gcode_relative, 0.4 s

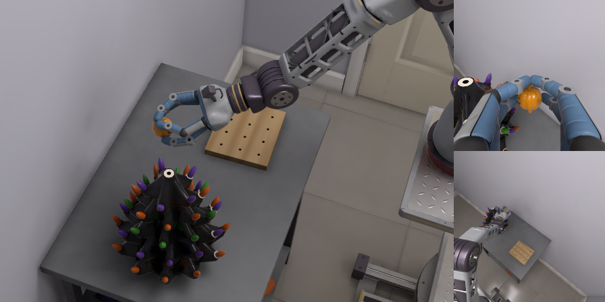R 914 359 322, 80 49 -34, 58 -76 29, 0, tips 18 -4 144, 18 8 145, -18 27 150, -18 -26 149. Camera 486 1271 1545, 18 -58 -79, -93 -35 4

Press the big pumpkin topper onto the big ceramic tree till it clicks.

G91 G1 X-29.6 Y47.5 Z44.7 A14.6 B-5.3 C1.7 S0.0
